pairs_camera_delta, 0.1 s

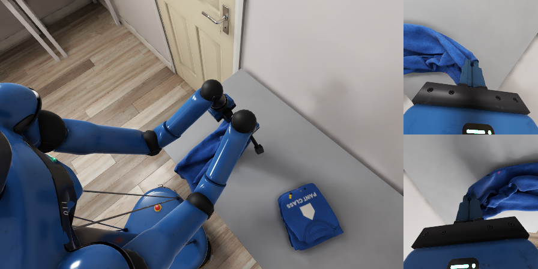R 177 6 921, 21 21 96, -74 68 2, 6. L 110 -68 963, 34 35 87, 74 -68 -1, 5. Base. Camera 985, -9 -43 -90

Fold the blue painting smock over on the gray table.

R: position x=+0 y=+0 z=+0 grip=+2 | L: position x=+0 y=+0 z=+0 rotation rx=+0.1 ry=+0.1 rz=+0.0 grip=-5 | base forward=-8 left=+0 turn_left=+0.0
